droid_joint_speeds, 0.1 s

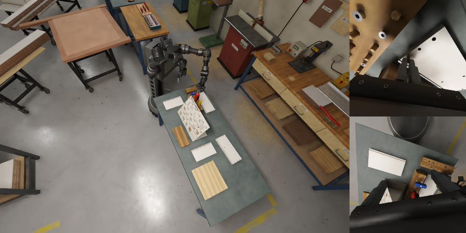R joints 159 11 -128 123 -35 46 -158, 372 -102 326, 0 0 -100, 0 100 0, 110. L joints 102 14 -123 90 -40 16 81, 559 50 41, 0 -35 -94, 100 0 0, 6. Torso joints 648. Base. Camera 957 -1128 1575, -25 40 -88, 81 58 4

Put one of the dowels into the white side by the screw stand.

[-0.01, 0.00, -0.01, -0.01, 0.00, 0.00, -0.01, 0.00, -0.06, -0.01, -0.01, -0.04, 0.02, -0.02, -0.03, 1.00, -0.001, 0.000, 0.000, 0.00]
